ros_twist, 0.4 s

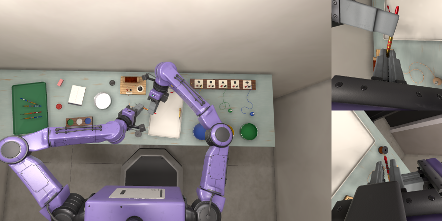R 468 -33 163, -70 29 -66, -54 39 74, 15. L 481 25 153, 59 -41 -69, -69 19 -70, 6. Base. Camera 341 -89 1169, 13 -1 -99, 2 -100 1

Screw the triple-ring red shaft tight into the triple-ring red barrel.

right_twist: {linear: {x: -0.012, y: 0.002, z: -0.010}, angular: {x: 0.85, y: -0.60, z: -1.14}}
right_gripper: {position: 0.015}
left_twist: {linear: {x: 0.000, y: 0.000, z: 0.000}, angular: {x: 0.00, y: 0.00, z: 0.00}}
left_gripper: {position: 0.000}
cmd_vel: {linear: {x: 0.000, y: 0.000}, angular: {z: 0.000}}
